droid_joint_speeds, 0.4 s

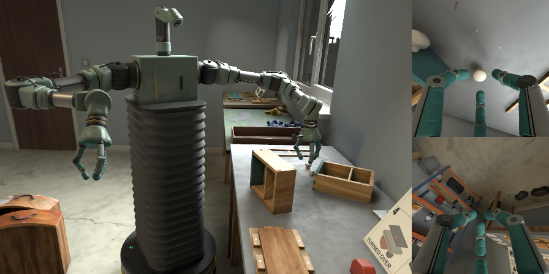R joints 74 74 -82 131 77 -98 14, 471 -398 991, 53 -22 -82, 26 96 -9, 18, tips 0 -17 146, 15 8 146, -15 9 147. L joints 71 70 -86 84 107 -86 67, 467 520 872, 5 3 -100, -90 -44 -6, 49, tips 0 33 147, 28 -16 146, -28 -16 147. Torso joints 408. Base. Camera 1309 -467 1365, -84 45 -31, 47 88 1

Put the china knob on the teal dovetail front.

[0.00, 0.00, 0.00, 0.00, 0.00, 0.00, 0.00, 0.87, 0.000, 0.000, 0.000, 0.000, 0.000, 0.000, 0.000, 0.000, 0.000, -0.08, -0.06, 0.00, -0.13, -0.01, 0.09, -0.10, 0.66, 0.000, 0.000, 0.000, 0.000, 0.000, 0.000, 0.000, 0.000, 0.000, 0.000, 0.000, 0.000, 0.000]
